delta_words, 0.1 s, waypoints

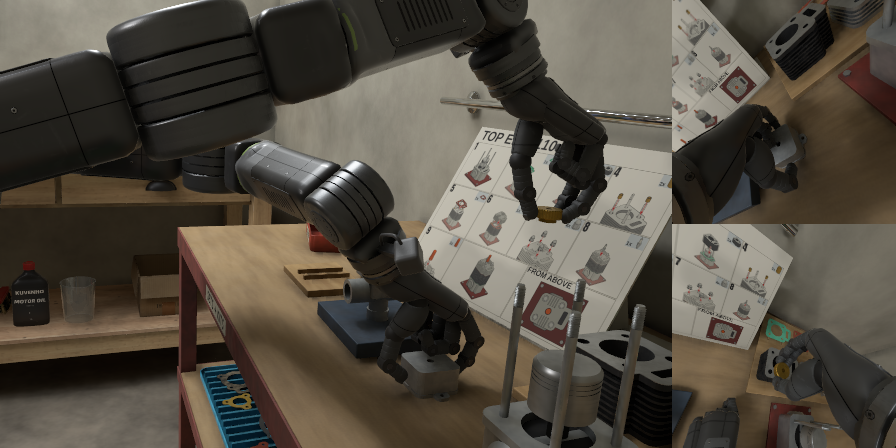R 232 116 642, 0 100 0, 100 0 10, 19, tips 15 30 124, 23 63 125, 6 65 125, -10 43 55, -22 42 51. L 124 315 638, 0 100 0, -93 0 -36, 37, tips 15 -11 113, 15 -82 114, 6 -44 74, -10 -40 66, -22 -39 60. Base. Camera 329, 1 22 97, 100 -6 0

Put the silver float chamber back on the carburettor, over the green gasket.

R right 0 ccw 1 close 15t502515495i499493498m499493498r500500500l500500500 L up 1 tipaway 0 close 7t500496495i501504494m500500500r500500499l500500500 B500500500
